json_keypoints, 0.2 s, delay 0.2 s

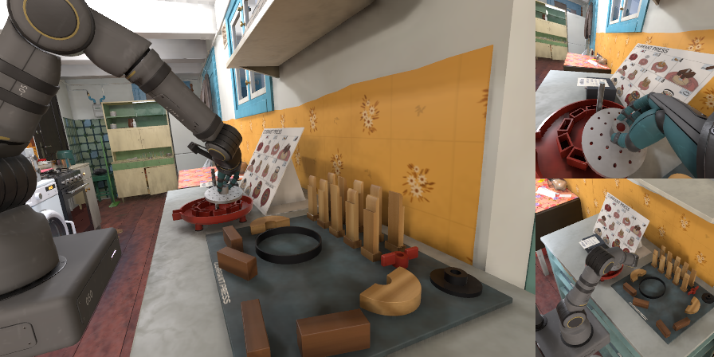R 446 242 118, -31 47 -82, 71 69 13, 19, tips 12 24 104, 19 55 105, 3 56 105. Base. Camera 353 -484 282, 29 93 -20, 95 -31 -8
{"arm": {"points": [483.0, 185.0, 217.3, 432.1, 228.5, 115.8, 459.8, 255.4, 120.9], "thumb": [11.7, 24.1, 104.2], "index": [19.4, 55.3, 105.1], "middle": [2.6, 55.9, 105.4]}, "base": [0.0, 0.0, 0.000]}

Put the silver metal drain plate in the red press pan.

{"arm": {"points": [488.5, 198.2, 272.0, 440.0, 229.8, 166.2, 457.3, 246.9, 166.2], "thumb": [17.2, 56.7, 88.6], "index": [16.8, 33.2, 95.9], "middle": [3.6, 42.6, 100.0]}, "base": [0.2, 0.1, 0.000]}
